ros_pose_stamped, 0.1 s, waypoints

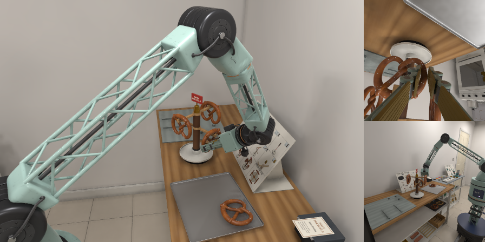R 592 -589 144, 65 47 -60, -57 82 3, 19. Base. Camera -471 -340 862, 88 -11 -47, -13 -99 -2
pose: {position: {x: 0.5925, y: -0.5888, z: 0.1445}, orientation: {x: -0.259, y: 0.856, z: 0.146, w: 0.423}}
gripper: {position: 0.0187}
base: {forward: 0.0000, left: 0.0000, turn_left: 0.000}

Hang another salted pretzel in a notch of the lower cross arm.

pose: {position: {x: 0.5927, y: -0.5890, z: 0.1450}, orientation: {x: -0.259, y: 0.856, z: 0.146, w: 0.423}}
gripper: {position: 0.0290}
base: {forward: -0.0004, left: 0.0000, turn_left: -0.001}
